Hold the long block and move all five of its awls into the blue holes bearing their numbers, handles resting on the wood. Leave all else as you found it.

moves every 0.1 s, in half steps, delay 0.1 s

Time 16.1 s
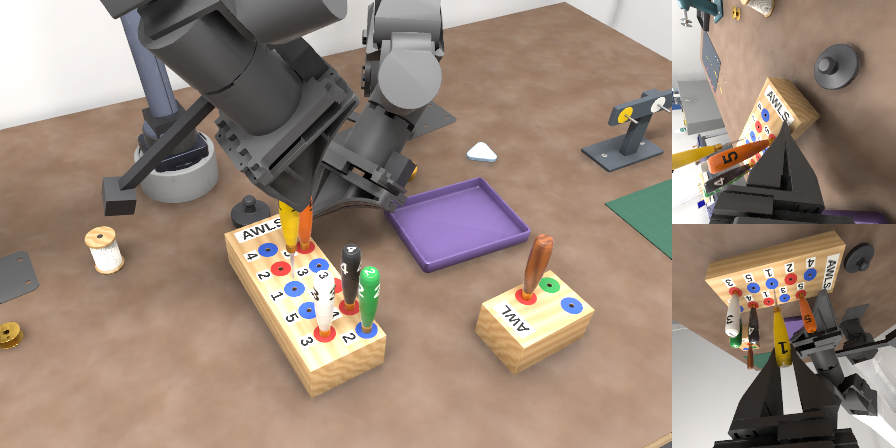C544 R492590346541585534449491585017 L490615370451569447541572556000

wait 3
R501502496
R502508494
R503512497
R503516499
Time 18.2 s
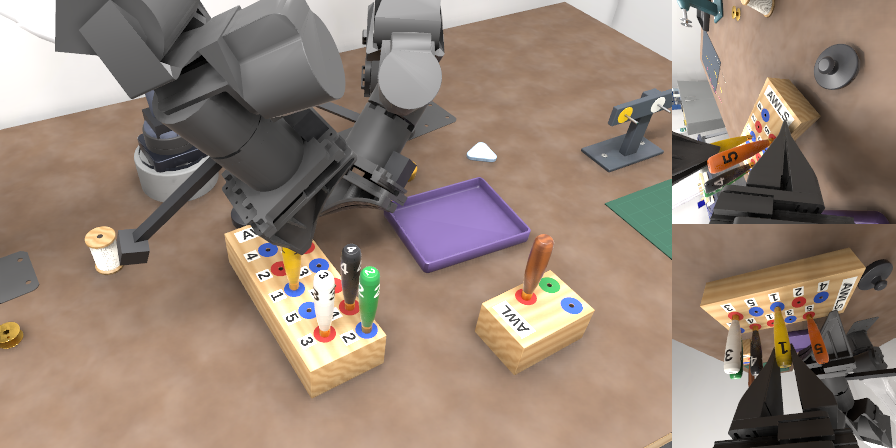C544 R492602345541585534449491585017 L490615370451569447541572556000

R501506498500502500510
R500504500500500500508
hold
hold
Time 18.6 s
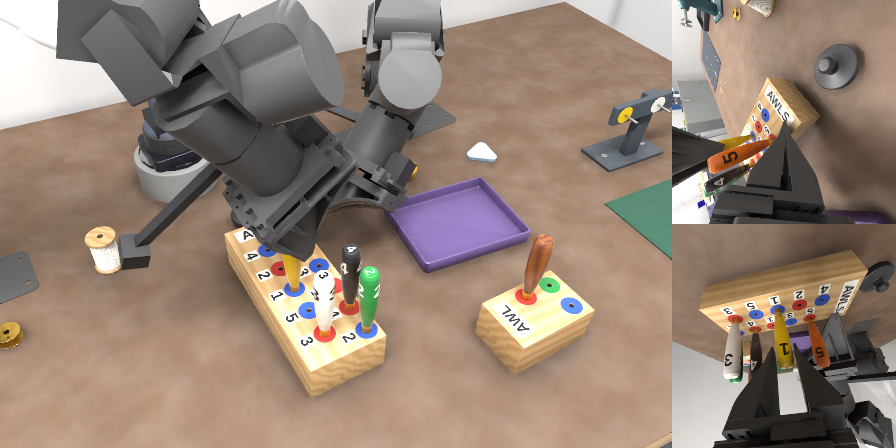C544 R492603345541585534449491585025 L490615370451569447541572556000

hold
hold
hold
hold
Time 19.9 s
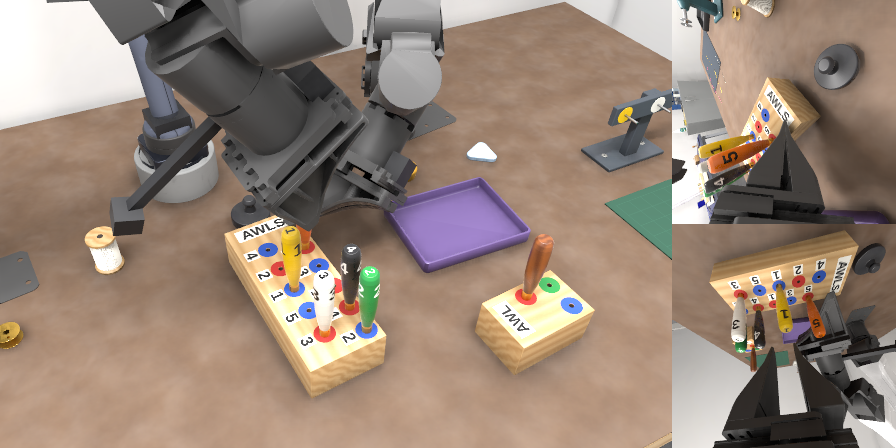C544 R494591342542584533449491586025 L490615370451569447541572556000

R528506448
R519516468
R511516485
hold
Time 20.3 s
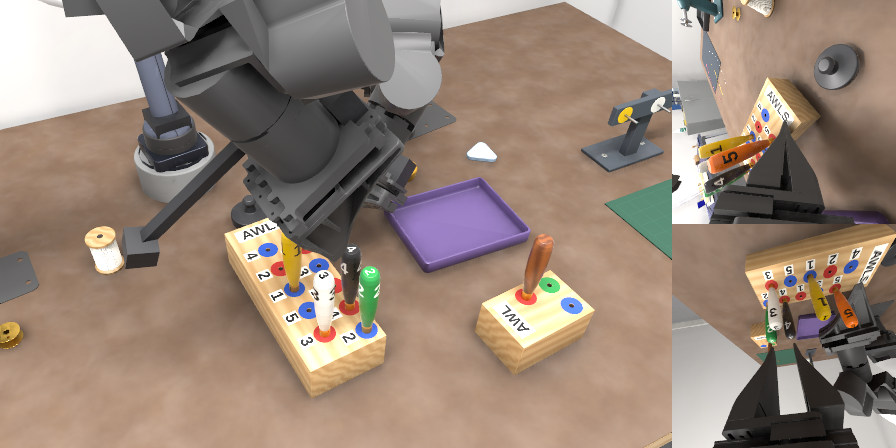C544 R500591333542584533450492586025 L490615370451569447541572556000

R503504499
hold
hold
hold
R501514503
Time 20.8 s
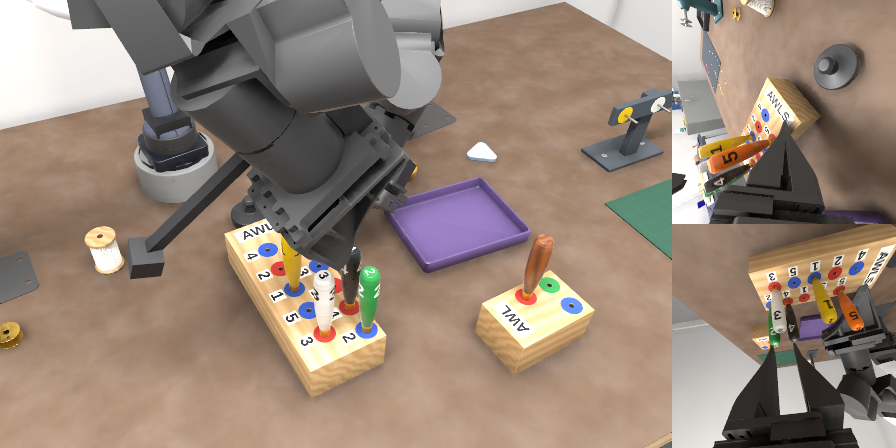C544 R500592332542584533450492586025 L490615370451569447541572556000

R501528503502498501500
R499542502
R501550503
R500544500
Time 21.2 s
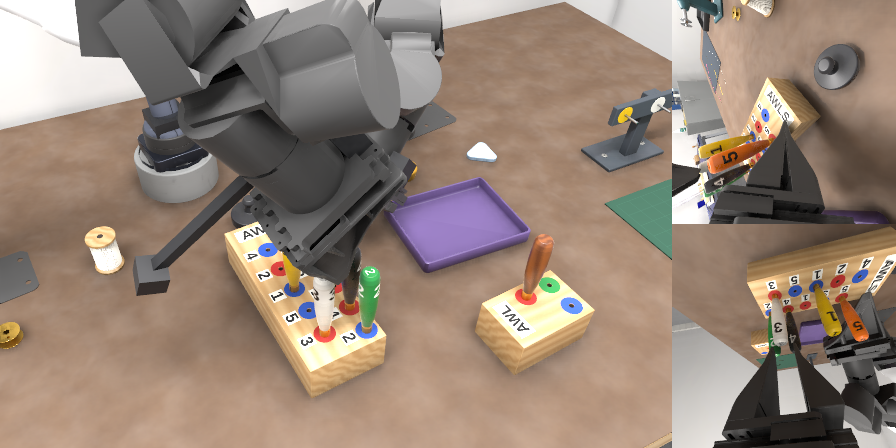C544 R500598333542585534449491586025 L490615370451569447541572556000

R502528501
hold
hold
hold
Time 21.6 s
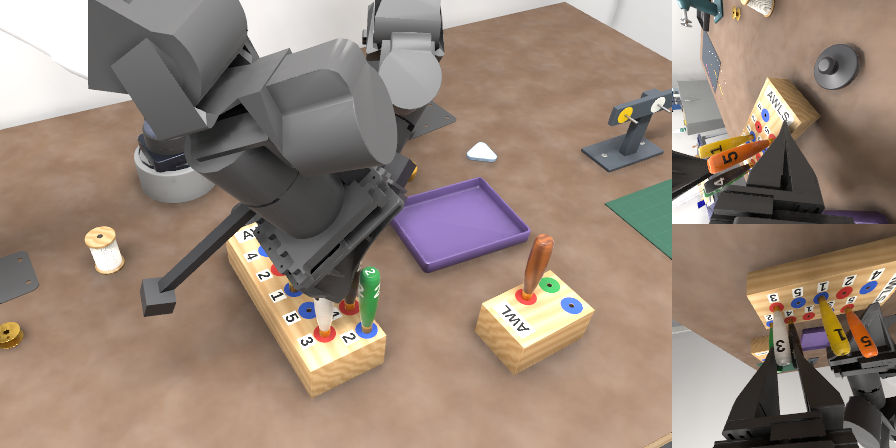C544 R500602333542584533449491586025 L490615370451569448541572556000

R502502501500500500475
hold
hold
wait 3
R501488498
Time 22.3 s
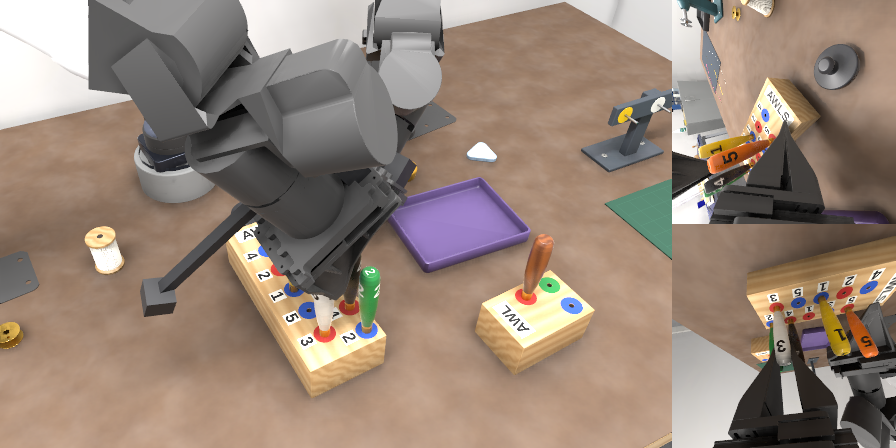C544 R500602333542584533449491586017 L490615370451569447541572556000

R501470498
R502450501
R502436501
R501426509
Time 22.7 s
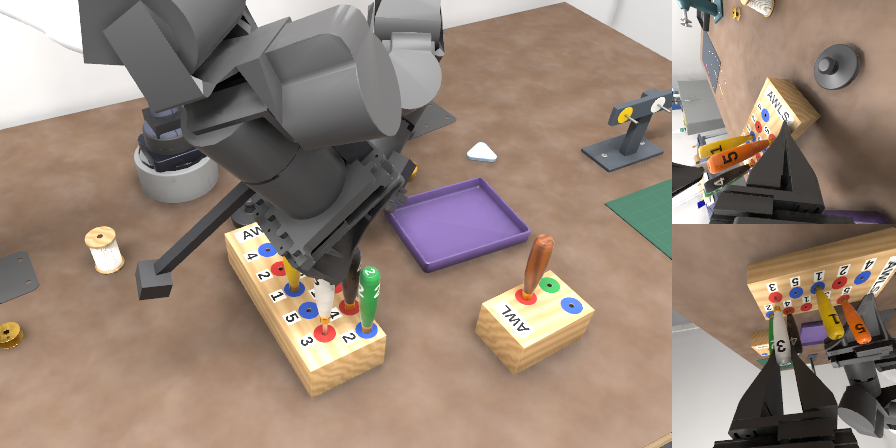C544 R500596333542584533449491586017 L490615370451569448541572556000

R499424523498500499500
R496446549
R493472571497500501500
R489494583
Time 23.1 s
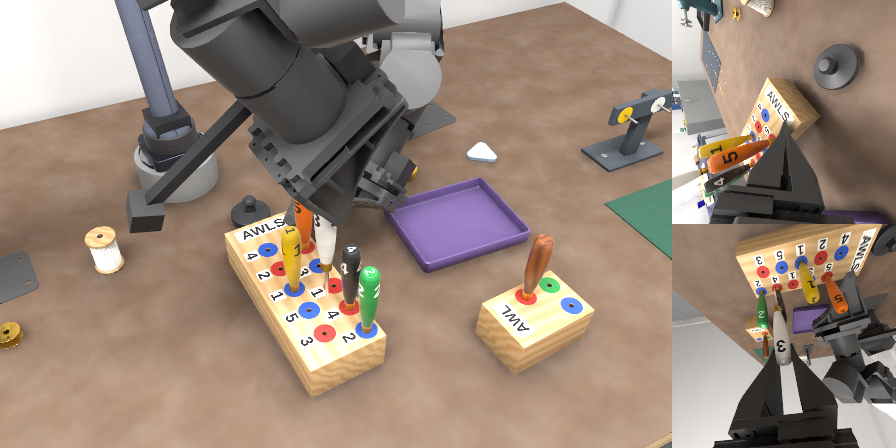C544 R500584339542585533449492586017 L490615370451569448541572556000

R491510577
R494524557
R496534537
R497528516
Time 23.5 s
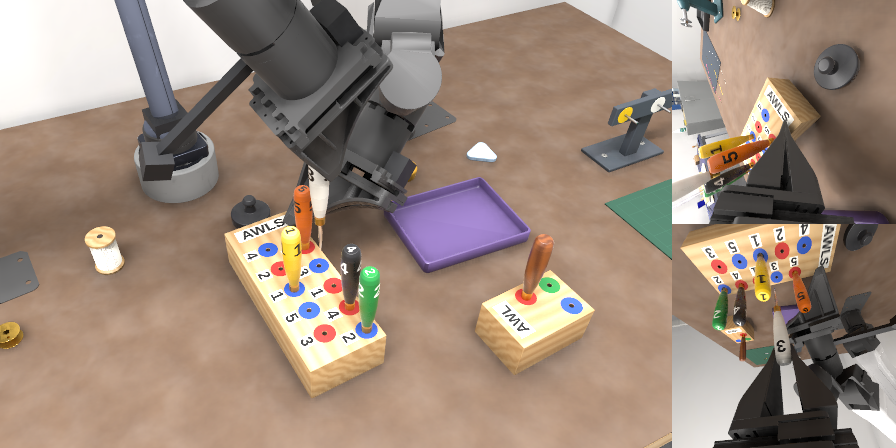C544 R499587351542585532449492586017 L490615370451569448541572556000

R498518506
R500508500
hold
hold
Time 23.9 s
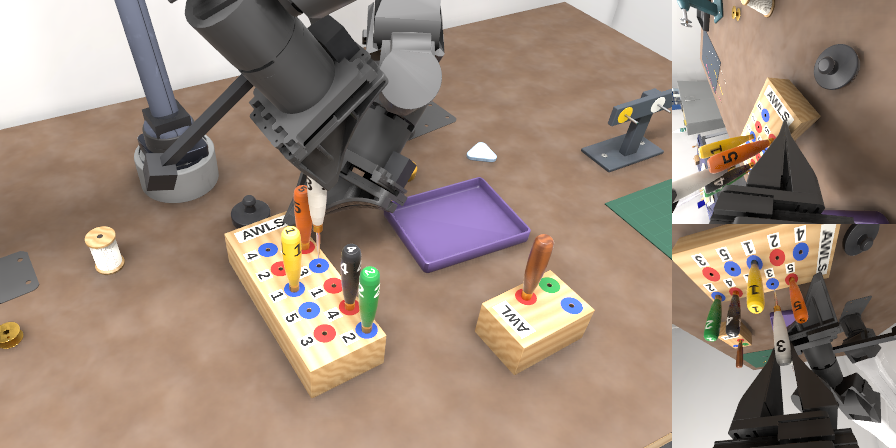C544 R498590353541585533449492586017 L490615370451569448541572556000

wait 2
R501502498
R501506496
R501510496
R501512498
R501512498
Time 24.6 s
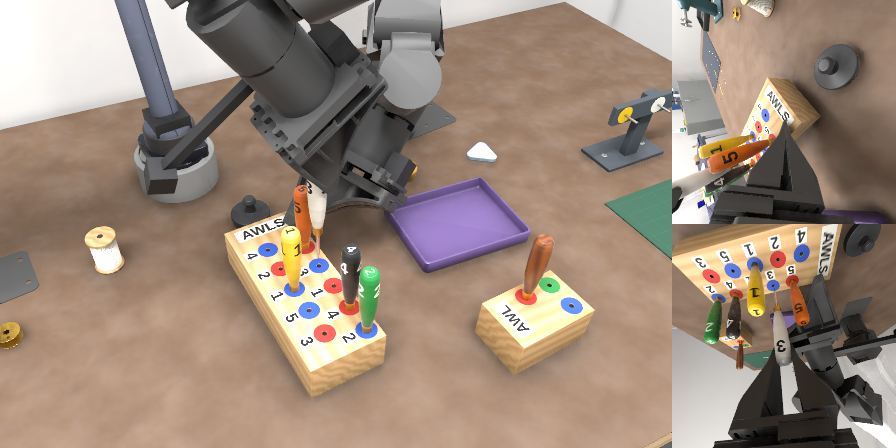C544 R498591352541585532449492586017 L490615370451569448541572556000

R503512499
R502508501
hold
hold
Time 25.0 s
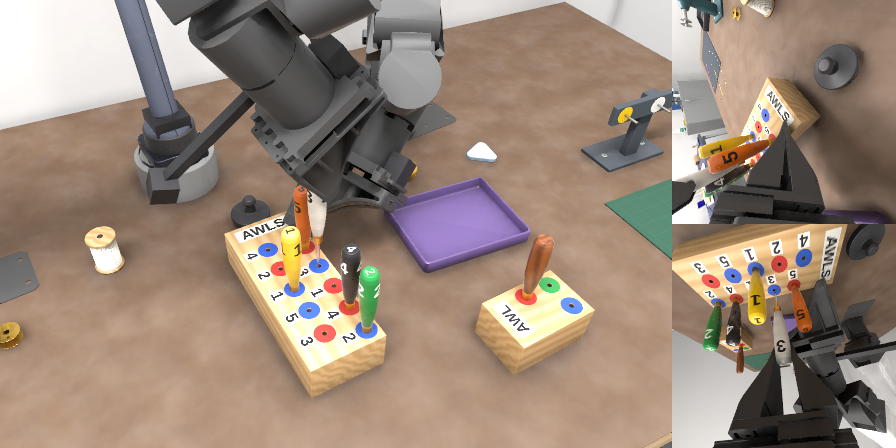C544 R498593353541585532449492586017 L490615370451569448541572556000

R501500498
hold
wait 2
R503514499
R503528497
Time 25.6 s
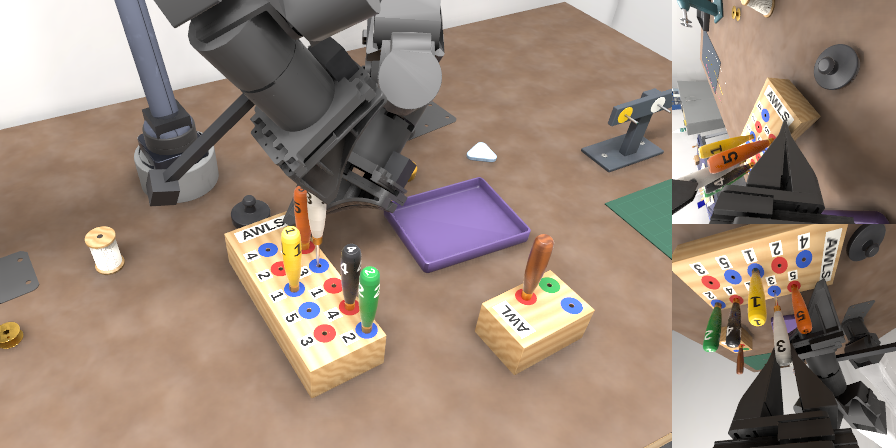C544 R498594352541585532449492586017 L490615370451569448541572556000

R503536497
R503538499
R501532498
R501522498
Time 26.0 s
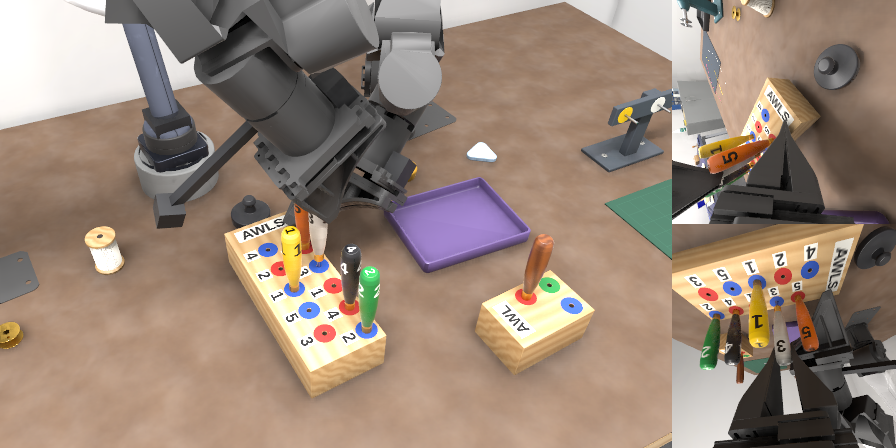C544 R498601352541585532449492586017 L490615370451569448541572556000

R500512500
R500508500498500499510
R501504498498500499508
hold
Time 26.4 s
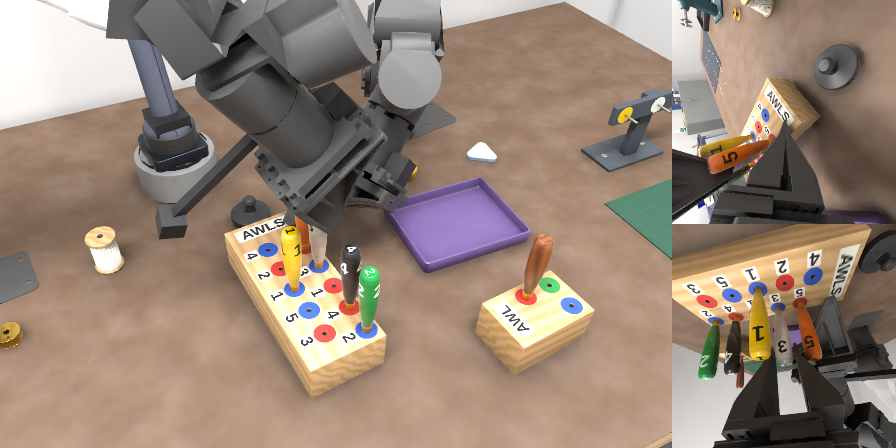C544 R498603352542585532449493586027 L490615370451569448541572556000

hold
R503502499500500500500
hold
R502500501
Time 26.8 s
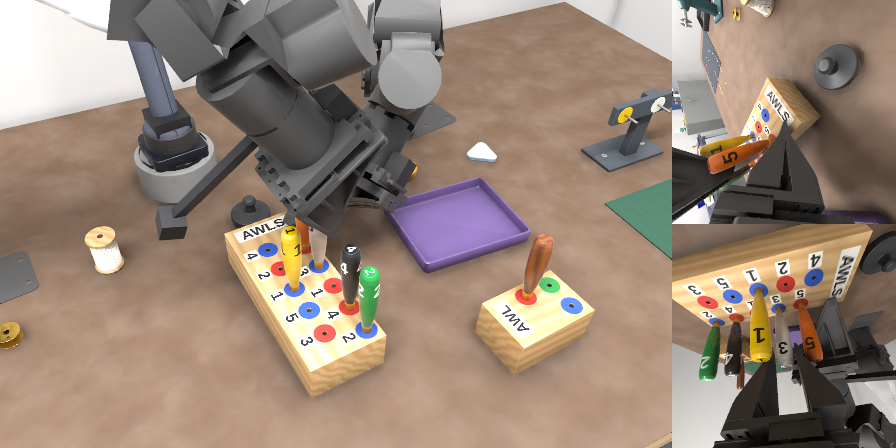C544 R498603352541585532449492586025 L490615370451569448541572556000

hold
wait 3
R500480500
R499458502
R497436508
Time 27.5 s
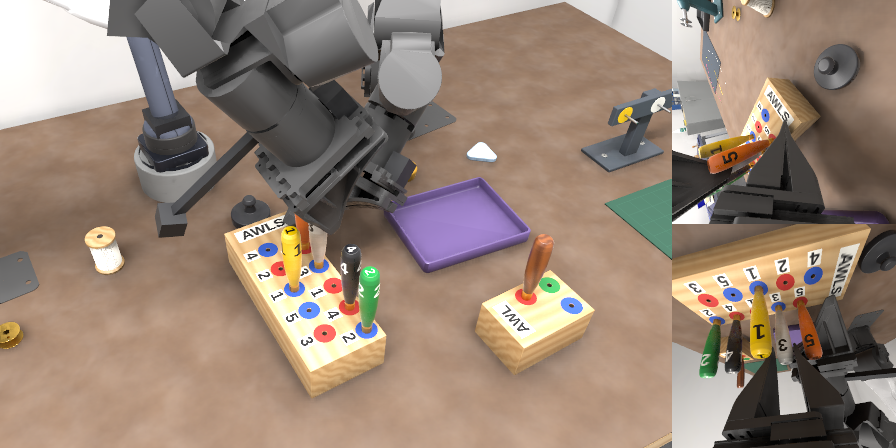C544 R498601352542585532449493586025 L490615370451569448541572556000

R493426515
R484450528
R477484537
R480508529
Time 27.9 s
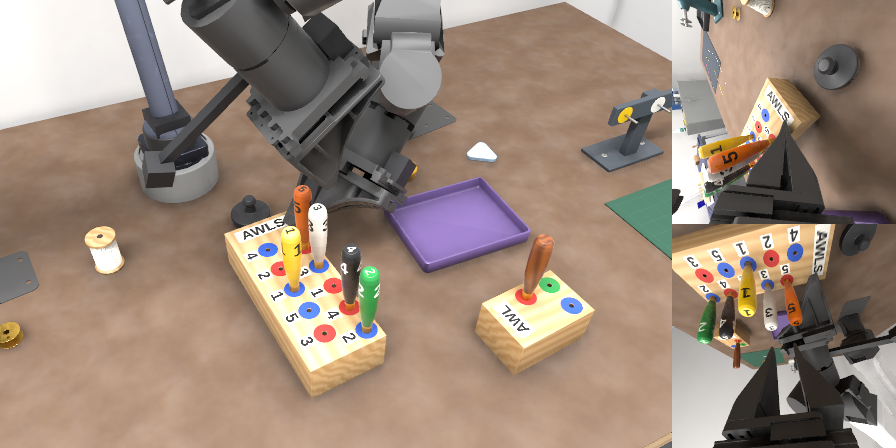C544 R497591356542585532449493586025 L490615370451569448541572556000

R488514517
R496510507
hold
hold
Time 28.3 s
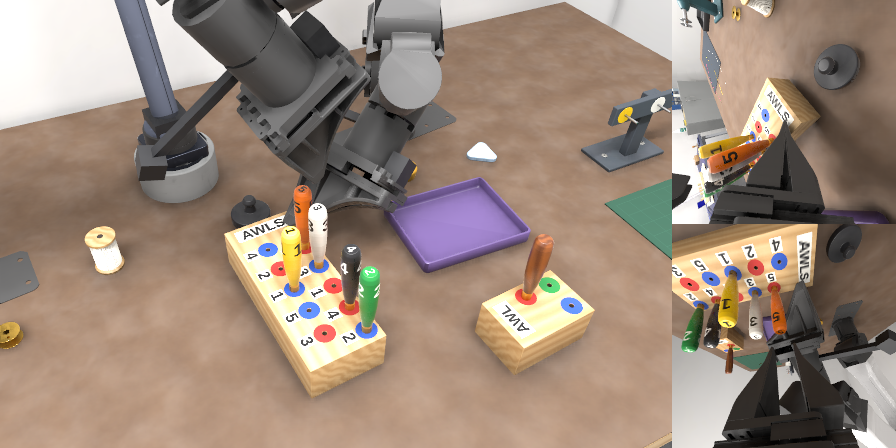C544 R495593359541585532449492586025 L490615370451569448541572556000

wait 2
R500512500498500499500
R499526502
R499542502
R499550502
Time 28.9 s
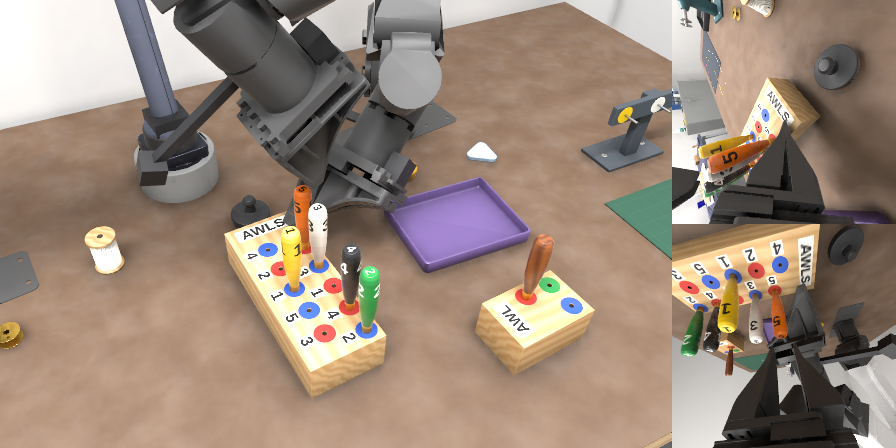C544 R494595359541585532449493586025 L490615370451569448541572556000

R500542500
R500526500
R502512501
hold
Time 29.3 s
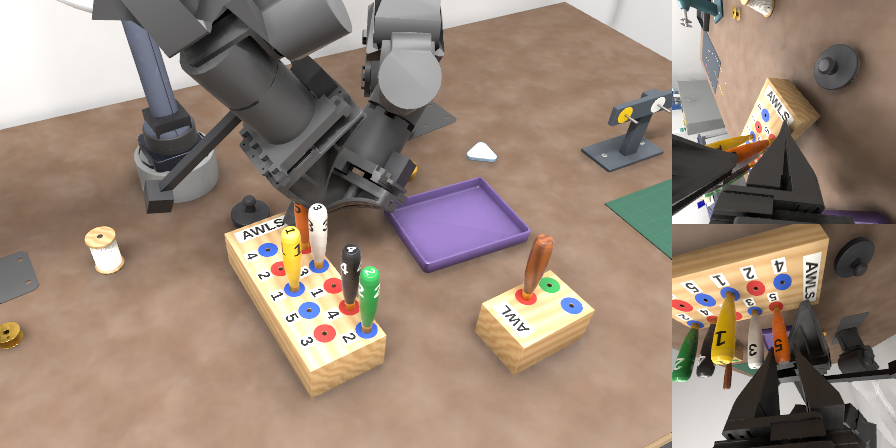C544 R494602359542585532449493586025 L490615370451569448541572556000

R501502498
R501502498498502499475
R500502500
hold
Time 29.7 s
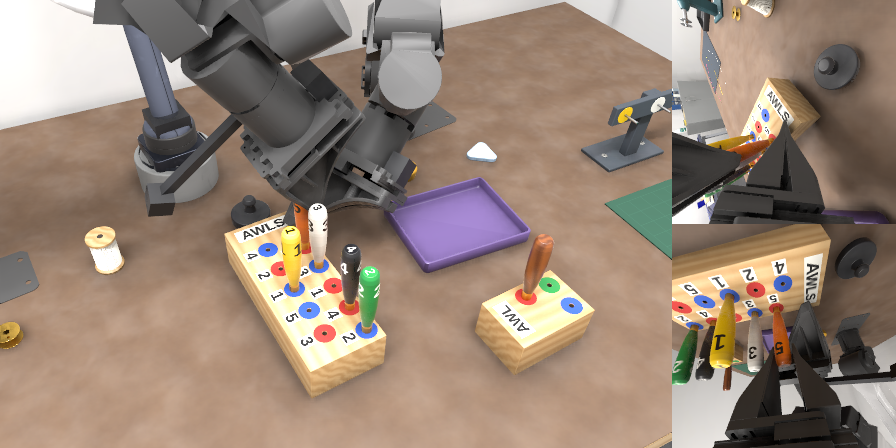C544 R494603359542585531449493586017 L490615370451569448541572556000

hold
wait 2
R501484498
R501464498
R501442498
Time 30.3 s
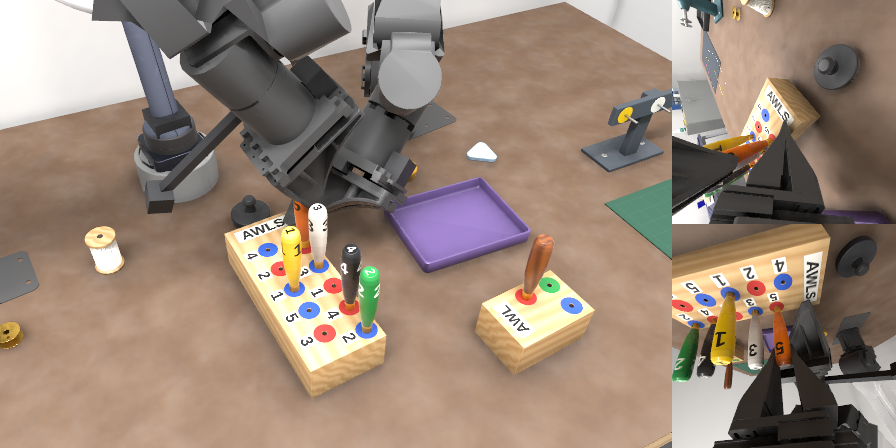C544 R494601359542585531449494586017 L490615370451569448541572556000

R501422498
R501404498
R499392497
R497392489502500501500
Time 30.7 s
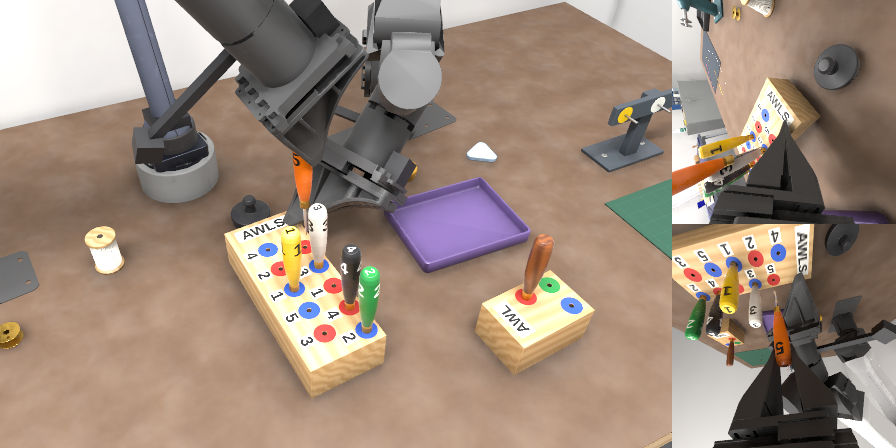C544 R495586359542585531450494586017 L490615370451569448541572556000

R497400476
R501426446
R504460419
R506504407502500501500
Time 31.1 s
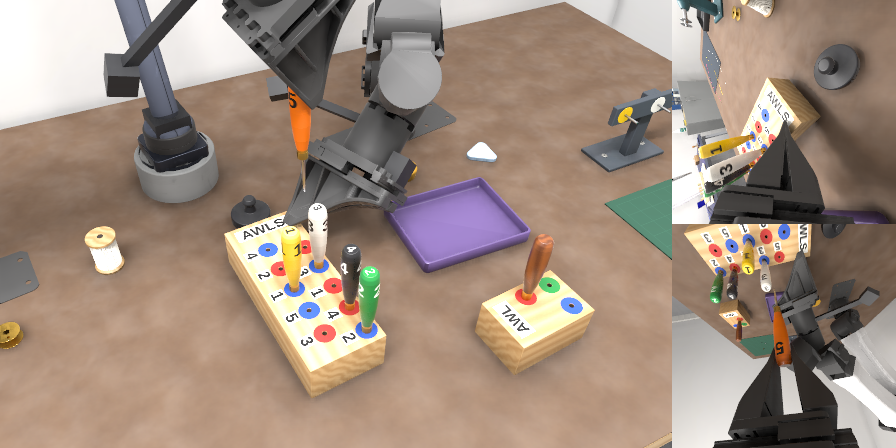C544 R495569352542585531450493586017 L490615370451569448541572556000

R506538418
R503572446
R504590476
R502584494
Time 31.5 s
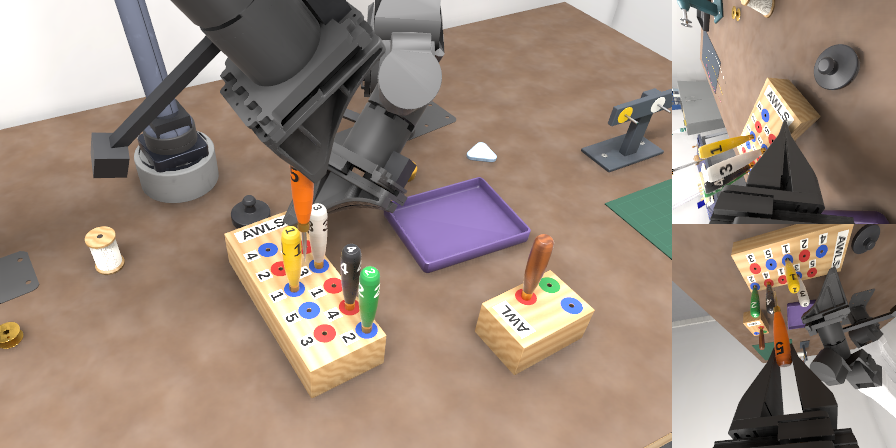C544 R496578339542585532450492586017 L490615370451569448541572556000

R500566500
R499542502
R500524500
R502512501
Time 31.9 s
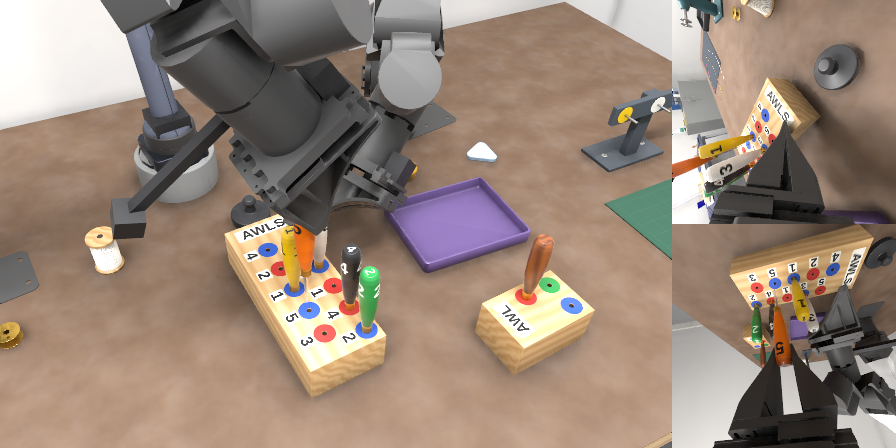C544 R496589338542585532450492586017 L490615370451569448541572556000

R501504503
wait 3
R503502505
R504504508
R503508505501500498500
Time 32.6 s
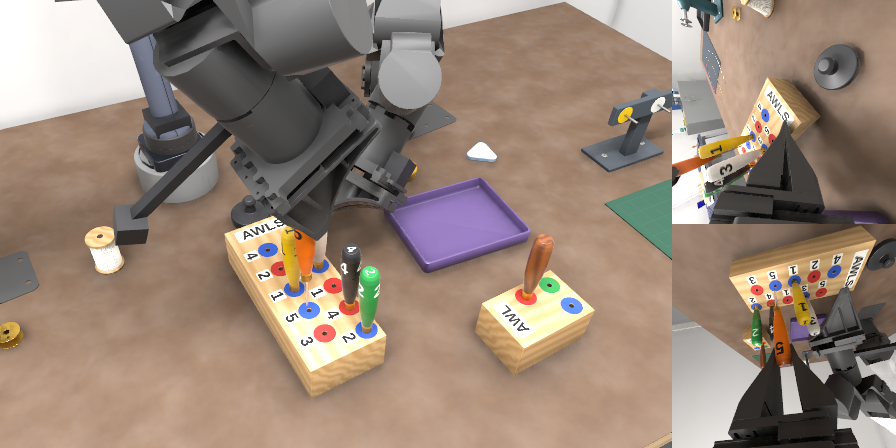C544 R496591339542585532450492586017 L490615370451569448541572556000

R501510503
R501512503
R502512501
R502508501
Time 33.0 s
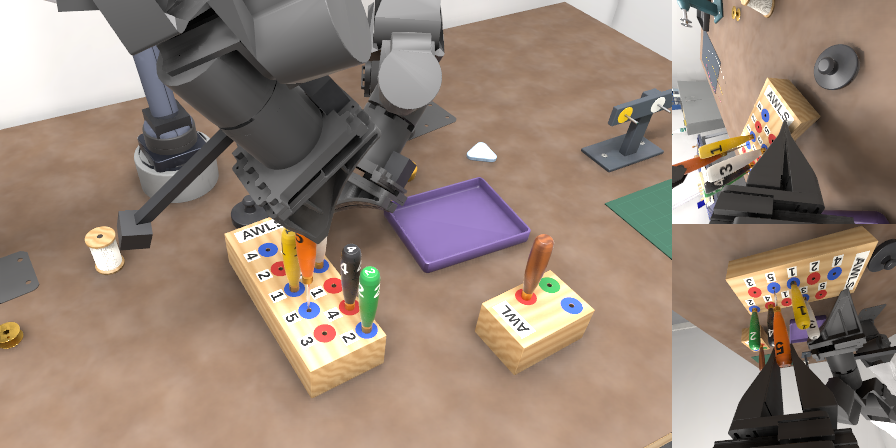C544 R496593340542585532450492586017 L490615370451569448541572556000

R502504501
hold
hold
hold
R502514501
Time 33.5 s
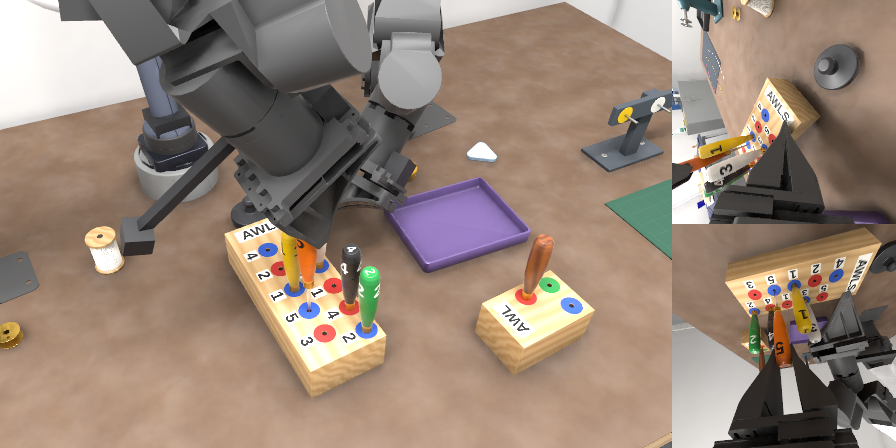C544 R496594339542585532450492586017 L490615370451569448541572556000

R502528501
R502536501
R502536501
R502530501
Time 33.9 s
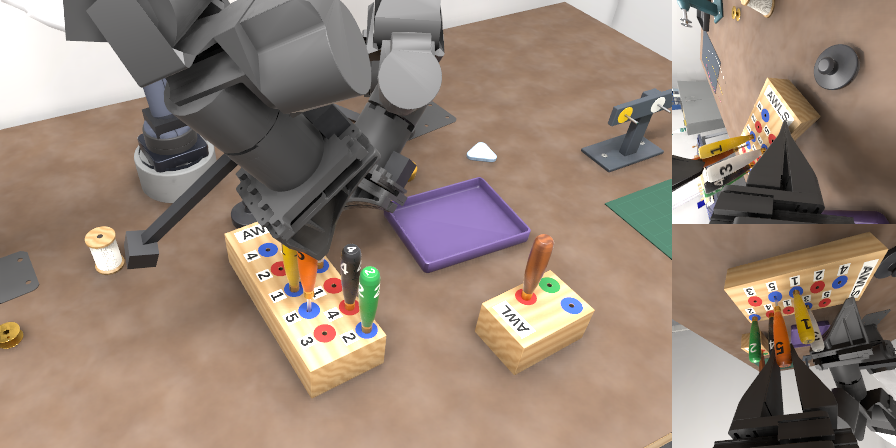C544 R496598339542585532450492586017 L490615370451569448541572556000

R502520501
R501512503
R501506503501500498510
R501504503500500500508
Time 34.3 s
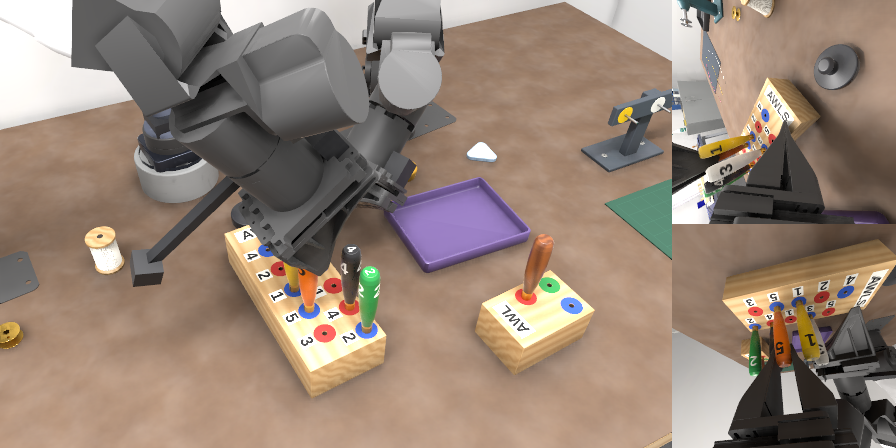C544 R496603339542585532450493586017 L490615370451569448541572556000

R501502503
hold
hold
hold
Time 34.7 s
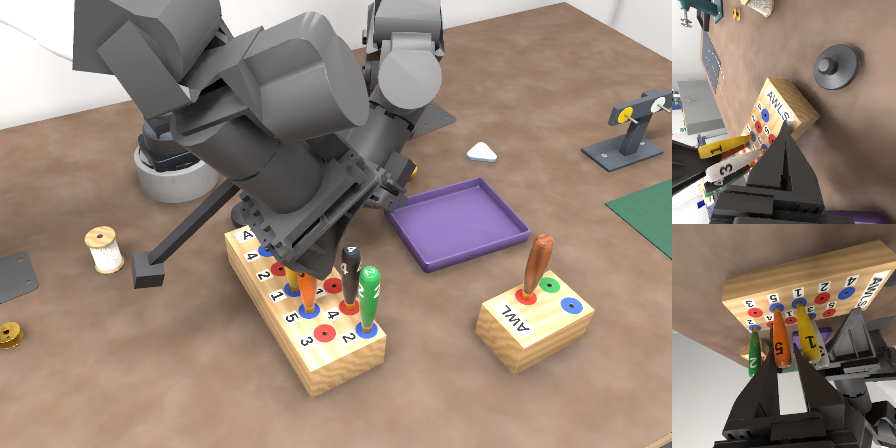C544 R497603339542585532450493586025 L490615370451569448541572556000

hold
hold
hold
hold
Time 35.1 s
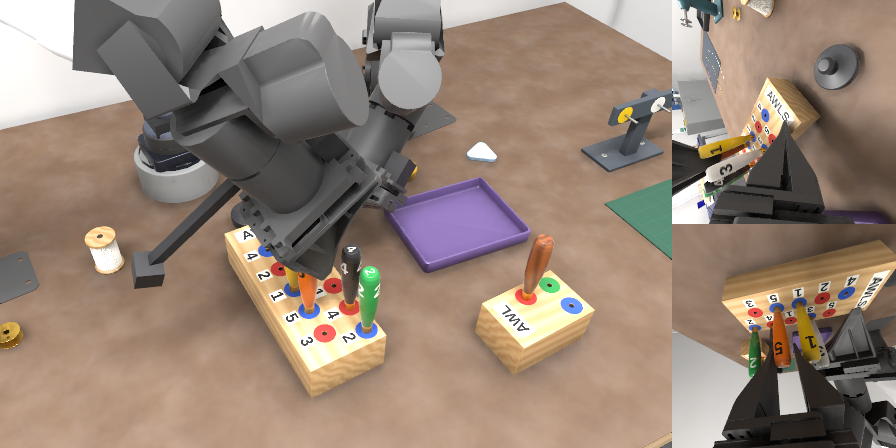C544 R497603339542585532450493586025 L490615370451569448541572556000

hold
hold
R500480500
R502458501
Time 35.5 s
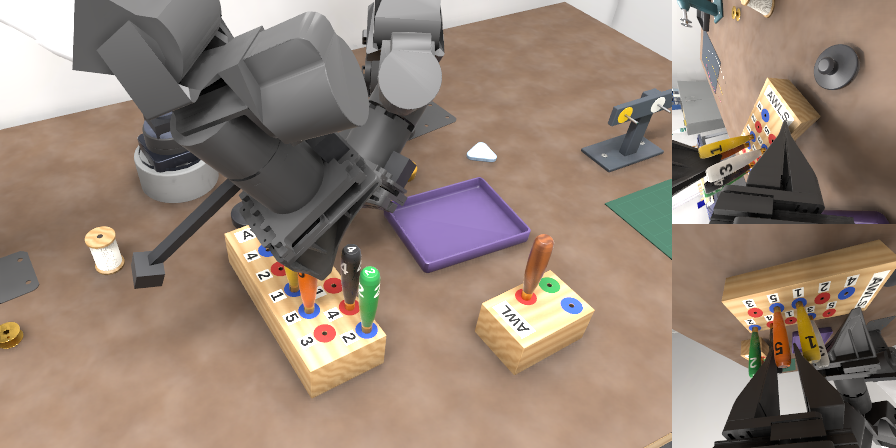C544 R497603339542585532450493586025 L490615370451569448541572556000

R510434501
R522424499502500501500
R538450500
R547486503
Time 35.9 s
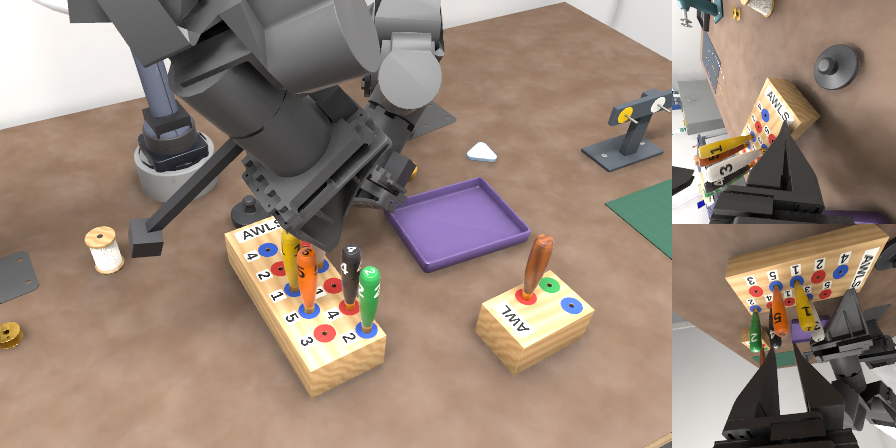C544 R499592339543585532450493586025 L490615370451569448541572556000

R539510504
R523514501
R508510501
hold
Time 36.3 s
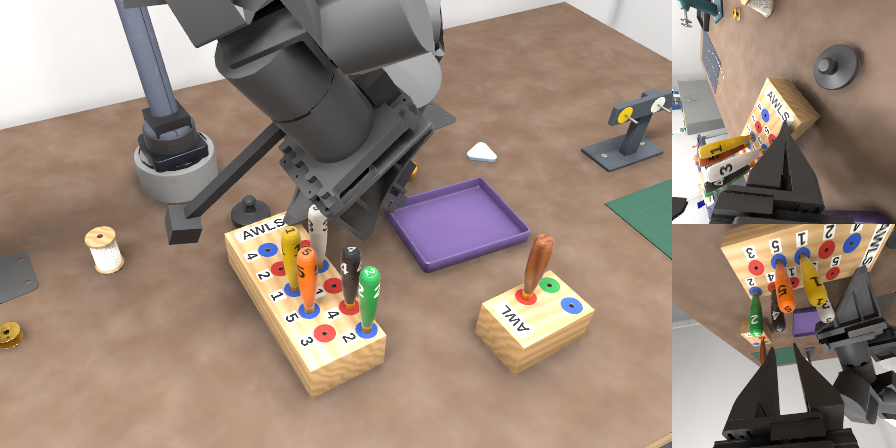C544 R505591340542585533450492586025 L490615370451569448541572556000

R503504499
hold
hold
hold
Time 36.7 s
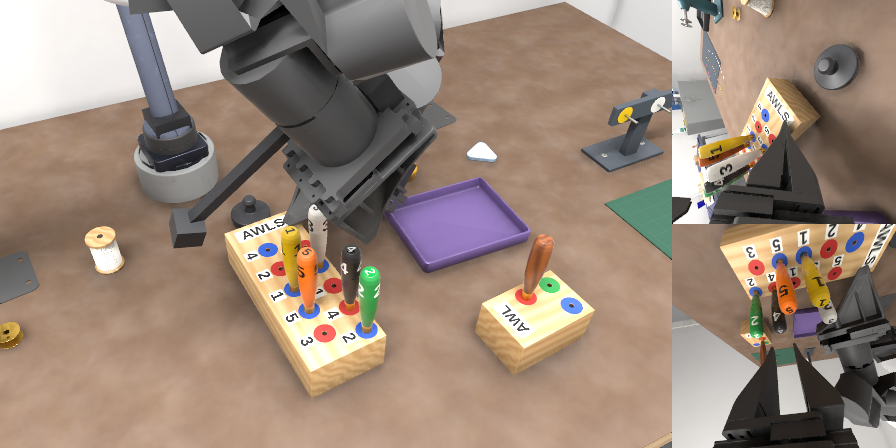C544 R506592340542585533450492586025 L490615370451569448541572556000

R502514501500498500500
R501528503
R499544502
R500552500
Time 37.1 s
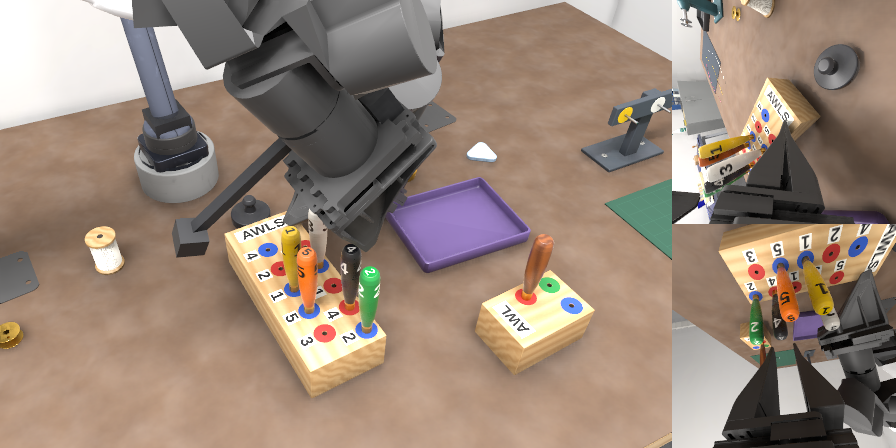C544 R506595340542585533449492586025 L490615370451569448541572556000

R500542500
R502528501
hold
hold
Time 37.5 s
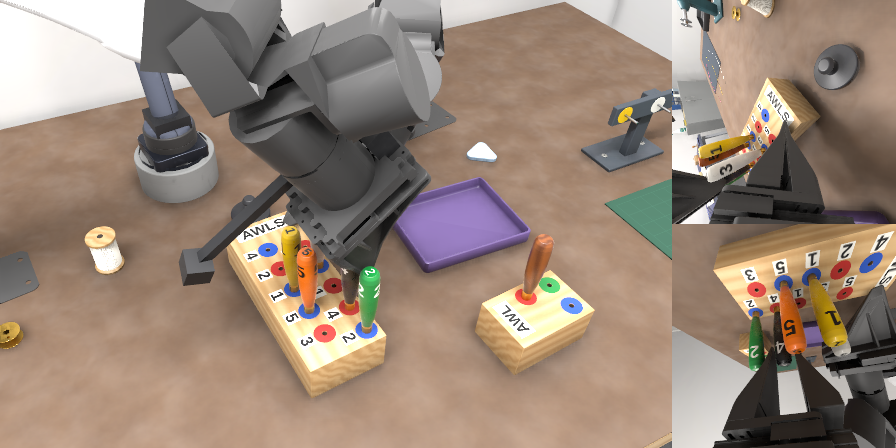C544 R506603340542585533449492586025 L490615370451569448541572556000

R500502500
R500502500500500500475
hold
hold
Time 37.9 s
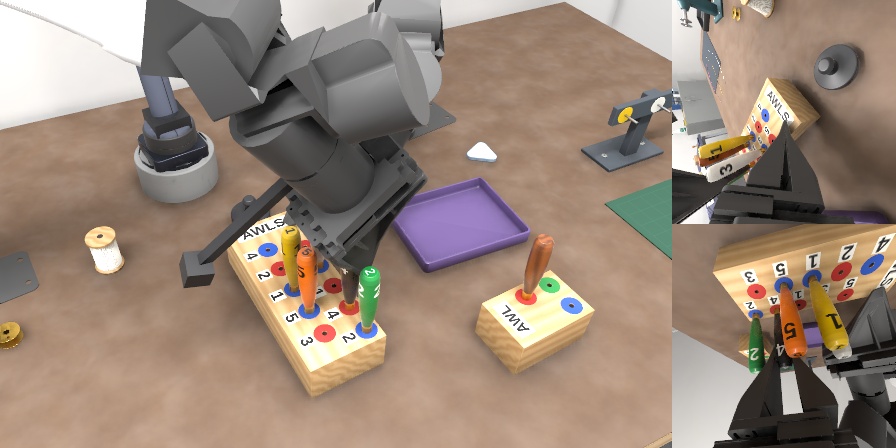C544 R506603340542585533449492586017 L490615370451569448541572556000

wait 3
R502482501
R502464501
R502442501
R499426502
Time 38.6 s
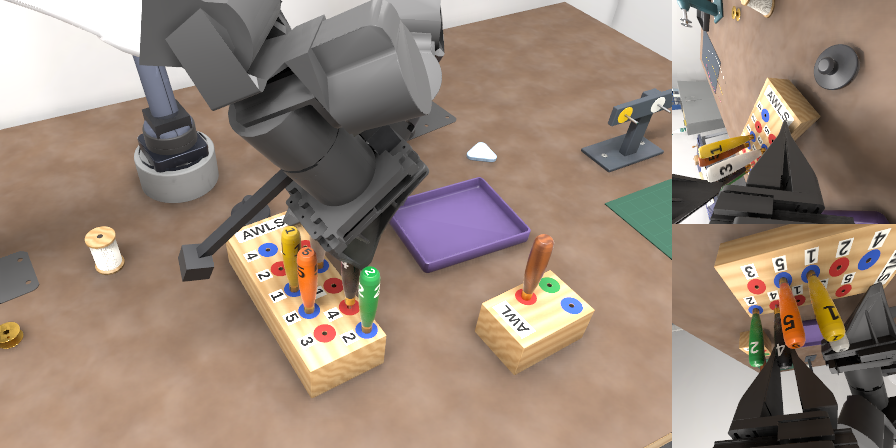C544 R506600340542585533449492586017 L490615370451569448541572556000

R492410504
R482406509
R459424528
R437448549497500501500
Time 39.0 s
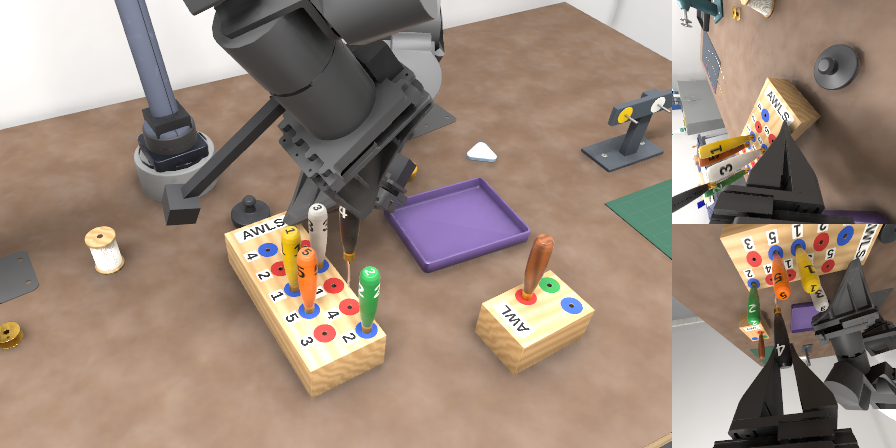C544 R505584341542585533449492586017 L490615370451569448541572556000

R423472565
R422494569
R429522561
R441544550
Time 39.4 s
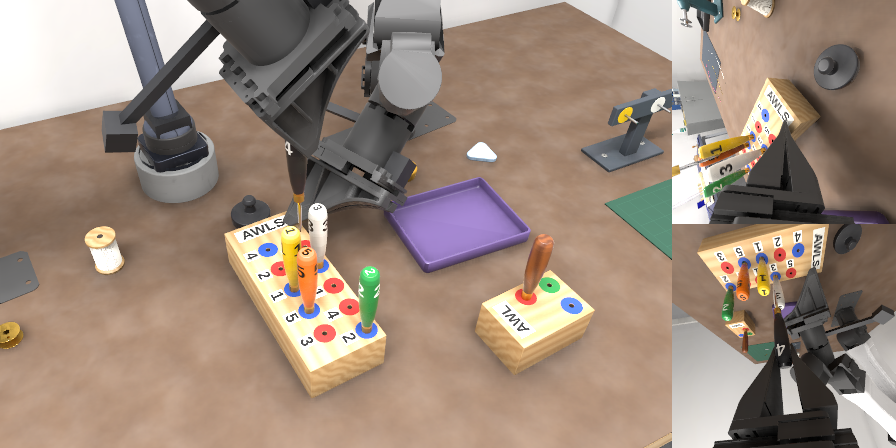C544 R492578351542585532449493586017 L490615370451569448541572556000

R462556532
R482554515
R497540503
R500524500
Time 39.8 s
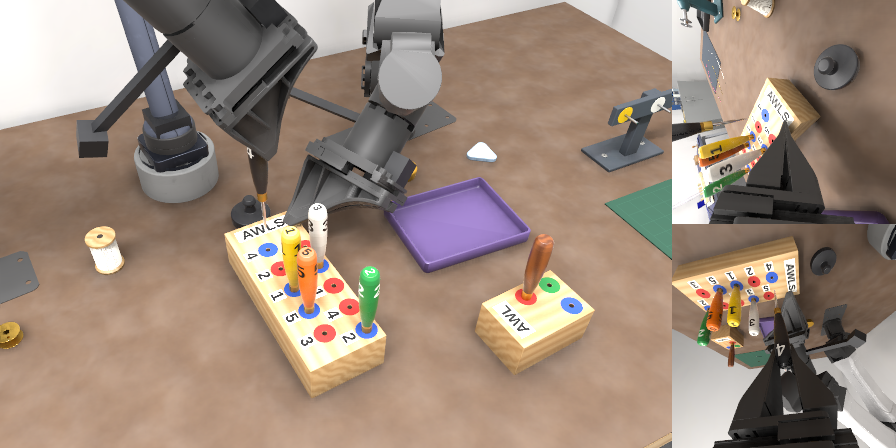C544 R484587358541585532449493586017 L490615370451569448541572556000

R500512500
R501504498498502499500
hold
R501500498
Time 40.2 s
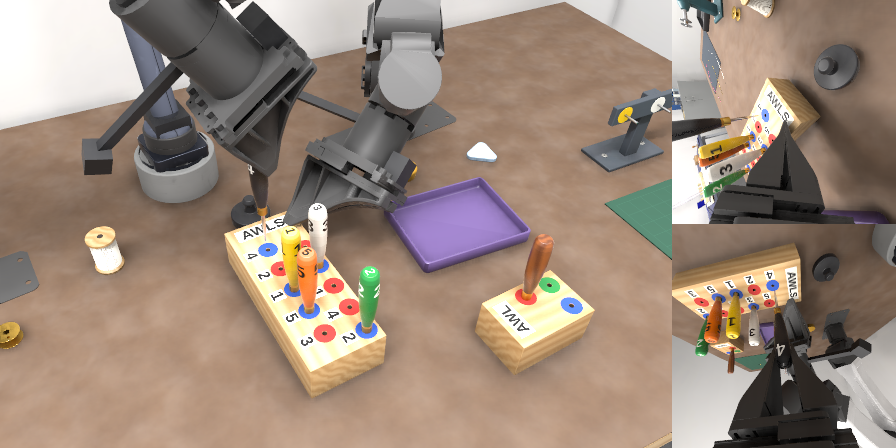C544 R484590358541585532449493586017 L490615370451569448541572556000

hold
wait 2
R502504501
R504510501
R504512501
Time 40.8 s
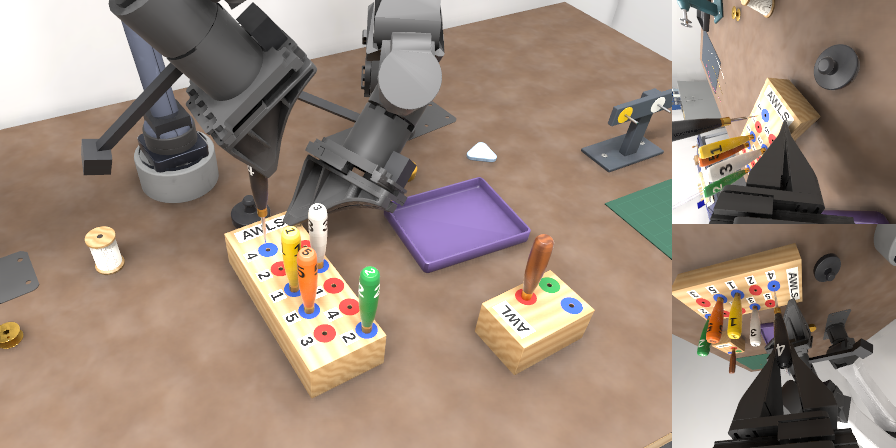C544 R484591358541585531449493586017 L490615370451569448541572556000

R502514501
R502516501
R503516499
R503510499
